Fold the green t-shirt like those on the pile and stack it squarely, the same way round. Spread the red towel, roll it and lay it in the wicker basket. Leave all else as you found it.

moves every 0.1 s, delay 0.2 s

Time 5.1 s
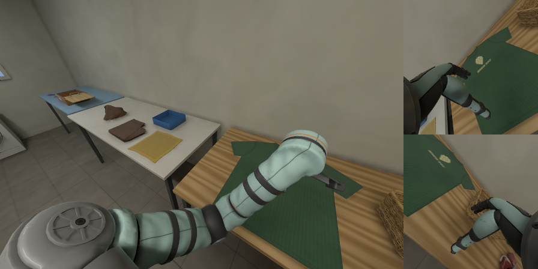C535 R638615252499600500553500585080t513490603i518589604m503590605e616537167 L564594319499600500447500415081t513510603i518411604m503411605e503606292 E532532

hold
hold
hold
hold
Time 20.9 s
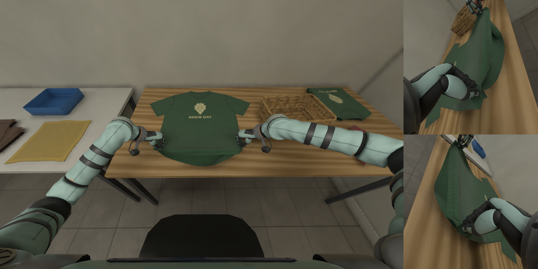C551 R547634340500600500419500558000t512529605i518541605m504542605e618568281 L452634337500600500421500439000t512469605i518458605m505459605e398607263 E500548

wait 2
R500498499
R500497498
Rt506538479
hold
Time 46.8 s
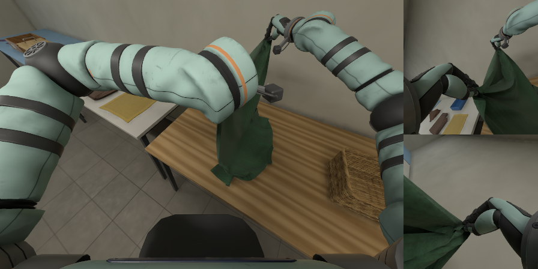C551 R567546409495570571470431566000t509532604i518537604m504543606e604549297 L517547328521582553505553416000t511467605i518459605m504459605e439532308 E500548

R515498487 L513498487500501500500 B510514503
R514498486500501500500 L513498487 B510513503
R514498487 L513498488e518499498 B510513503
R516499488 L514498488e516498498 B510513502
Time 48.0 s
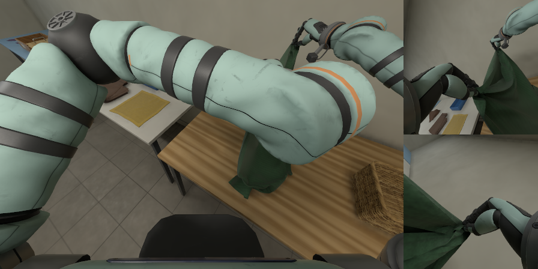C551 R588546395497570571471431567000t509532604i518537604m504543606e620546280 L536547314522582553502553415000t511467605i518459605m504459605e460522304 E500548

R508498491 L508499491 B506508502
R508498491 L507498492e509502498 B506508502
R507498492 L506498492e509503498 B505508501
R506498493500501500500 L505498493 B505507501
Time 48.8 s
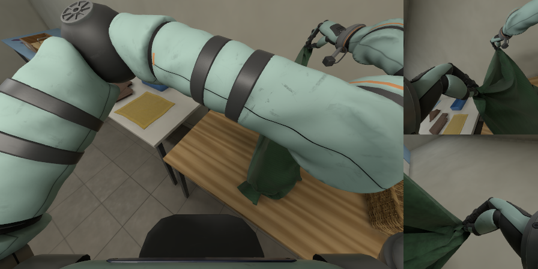C551 R597546388498570571472431567000t509532604i518537604m504543606e625544272 L544547309523582552502553415000t511467605i518459605m504459605e468520300 E500548

R501497496 L500498496 B501502501
L499498496 B501502500
R499498498
hold
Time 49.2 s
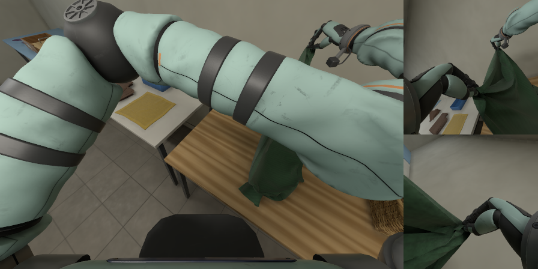C551 R599546387498571571472432567000t509532604i518537604m504543606e626543271 L545547308523582552502553415000t511467605i518459605m504459605e470519299 E500548

hold
hold
hold
hold
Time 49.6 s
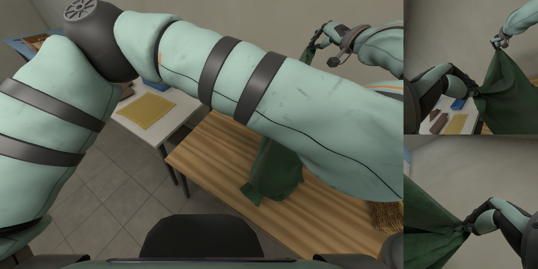C551 R599546387498571571472431567000t509532604i518537604m504543606e626543271 L545547308523582552501553415000t511467605i518459605m504459605e470519299 E500548

hold
hold
R496501500 L497501500
R494504502 L494505502499500500500e496503503
R490510504499500500500 L490510504498500500500e491501504
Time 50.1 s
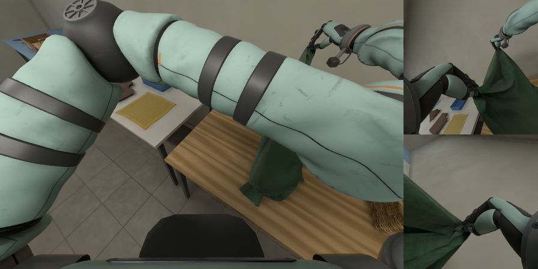C551 R599546387498571571472431567000t509532604i518537604m504543606e625543271 L545547308523582552501553415000t511467605i518459605m504459605e470519299 E500548

R486515507498500500500 L486514507497500500500e487501505
R483519509498500500500 L482519509497501501500
R481521511498500499500 L480521511497501501500
R480523511497501499500 L480523512496500501500
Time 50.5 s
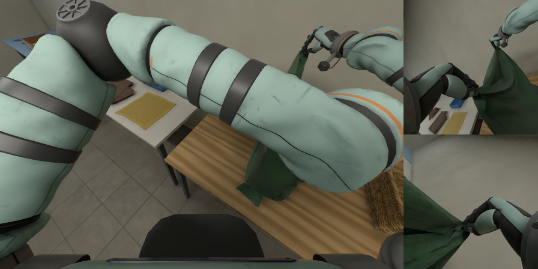C551 R595551390497572570472433568000t509532604i518537604m504543606e624546274 L542552310522584550501551414000t511467605i518459605m504459605e465519301 E500548

R480523511497501500500 L481523511496500501500
R481522510498500500500 L481523510496500501500
R481522510498500500500 L481523510496500501500
R481522510498500500500 L481523511496500501500e477534510
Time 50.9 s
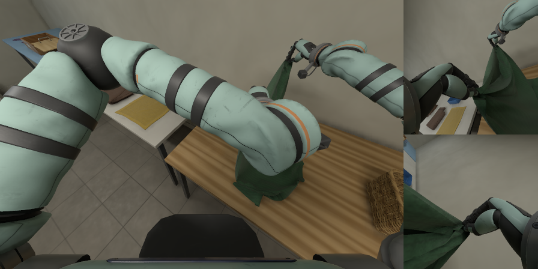C551 R587562395498575567472436571000t509532604i518537604m504543606e620553281 L534562315522587545500546411000t511467605i518459605m504459605e457527306 E500548

R481522511498500500500 L480522511496500501500e477538508
R480523511497501500500 L480523511496501501500e475531505
R481522511 L481522511497501501500
R481522511498500499500 L481523511497500501500
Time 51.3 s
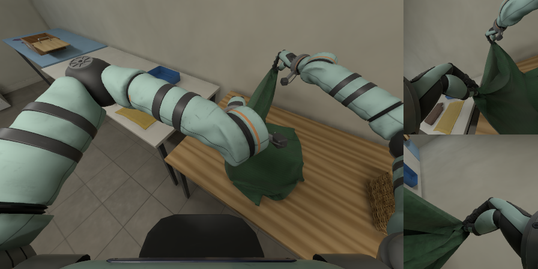C551 R579573400498577564472438574000t509532604i518537604m504543606e614560287 L526573321521590539499541409000t511467605i518459605m504459605e447541310 E500548

R481522510498500499500 L481523511496500501500
R481522510498500500500 L481523511496500500500
R482522511497500500500 L481522511497500500500
R483520510 L482520509497501501500
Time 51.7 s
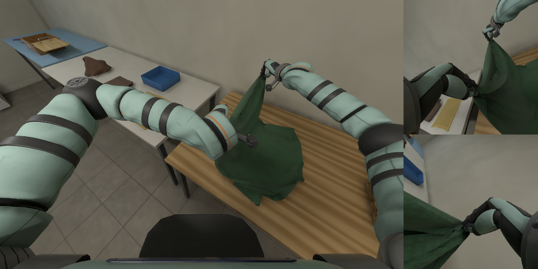C551 R571584406499579561472441576000t509532604i518537604m504543606e606566293 L518585326520592534497535406000t511467605i518459605m504459605e437550310 E500548

R485517507499501500500 L485517508497501501500
R489511504499501500500 L489511505
R494505502 L493506502499500500500
R497501500
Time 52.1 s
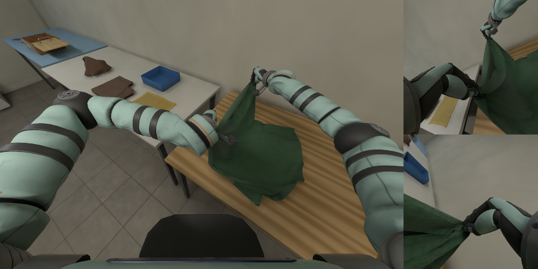C551 R564594410499581558473444578000t509532604i518537604m504543606e597570297 L511594331519594529496531405000t511467605i518459605m504459605e428557308 E500548

L499499499
hold
hold
hold
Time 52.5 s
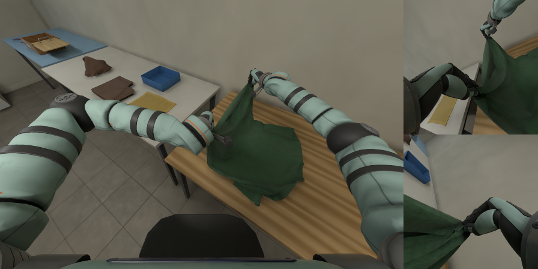C551 R563596411499582558473444578000t509532604i518537604m504543606e595571299 L509596332519594528496530405000t511467605i518459605m504459605e426558308 E500548

hold
R499498499
R499498500
hold
R499498499
hold
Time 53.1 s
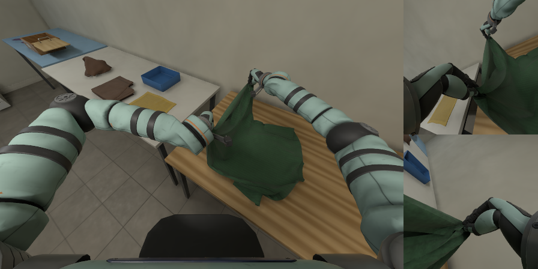C551 R563596412499582558473444578000t509532604i518537604m504543606e595571299 L509596332519594528496530405000t511467605i518459605m504459605e425558308 E500548

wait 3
R499497498
Re500498503 Le500499501
Re501500503 Le500500502
R499498499e501504503 L499497499e500503503
Re502505503 Le500504503
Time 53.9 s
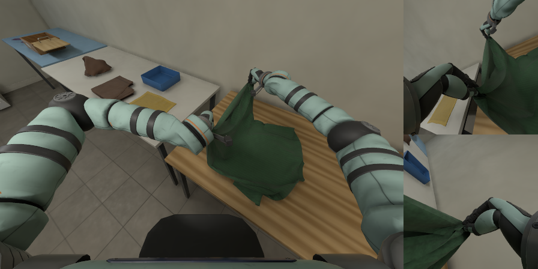C552 R563595412499582558473444578000t509532604i518537604m504543606e595570299 L509596332519594529496530405000t511467605i518459605m504459605e426557308 E500548

Re503507503 Le500505504
R499496498e504508503 Le501506504
Re505509504 Le501506505
Re505510504 Le501506506
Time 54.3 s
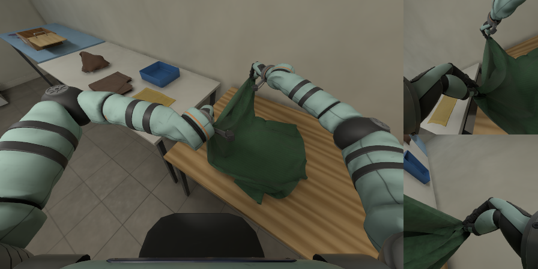C552 R563590410499582558473444578000t509532604i518537604m504543606e597567297 L509590330519594528496530405000t511467605i518459605m504459605e426553307 E500548

Re505511505 Le501507506
Re504511505 Le501507506
Re504511505 L499497498e502506506
R499496498e504511506 Le502506506
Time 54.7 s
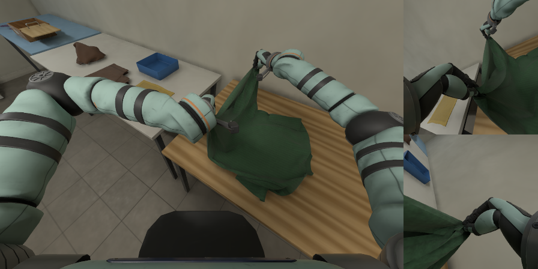C554 R563581406499582558473444578000t509532604i518537604m504543606e600562295 L509581326519594528496530405000t511467605i518459605m504459605e426546306 E500548

Re504512506 Le502506506
Re503512506 Le502505506
Re503511506 Le502505506
Re503511507 Le502506505
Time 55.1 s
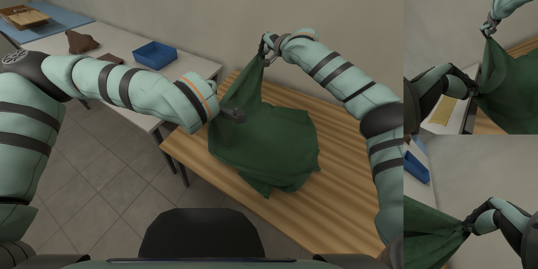C556 R563570401499582558473444578000t509532604i518537604m504543606e603557292 L509570321519594528496530405000t511467605i518459605m504459605e427538304 E500548

Re502512507 Le502506505
Re502512507 Le501505505
R499498499e502513508 Le501506505
Re502514508 L499499498e502507505
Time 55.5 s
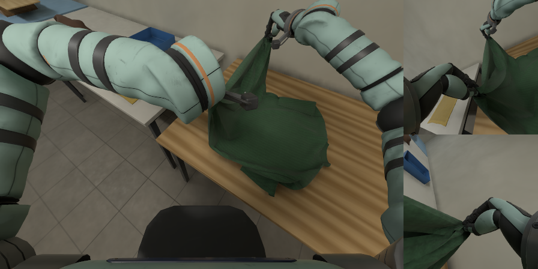C559 R563560395499582558473444578000t509532604i518537604m504543606e605552288 L509560315519594528496530405000t511467605i518459605m504459605e428530300 E500548

Re501514508 Le502507505
Re501512507 L499498499e501507504
R499498498e500510507 Le501507503
Re499508506 L499499498e501506503
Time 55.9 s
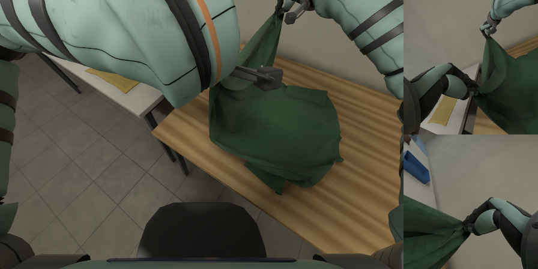C562 R563548389499582558473444578000t509532604i518537604m504543606e607546285 L509548309519594528496530405000t511467605i518459605m504459605e428520296 E500548

R499499498e498506505 Le500506503
R499500499e498505504 L499500499e500506502
Re498504504 Le500506502
R499500499499500500500
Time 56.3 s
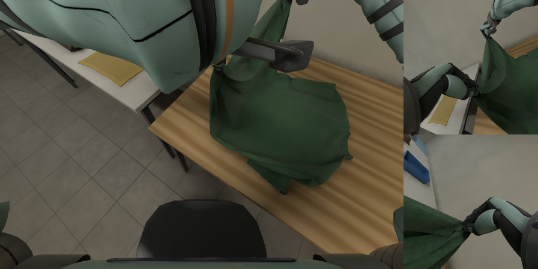C563 R563542386499581558473444578000t509532604i518537604m504543606e608544283 L509542306519594529496530405000t511467605i518459605m504459605e429515293 E500548

L499499499
hold
hold
hold
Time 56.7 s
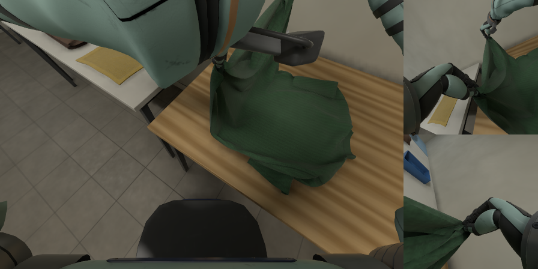C564 R563541385499582557473445579000t509532604i518537604m504543606e608543283 L509541305519594529496530405000t511467605i518459605m504459605e429514293 E500548

hold
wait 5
R499497499 L499498498
Re498505504 Le500504502
Re499509506 Le500507503
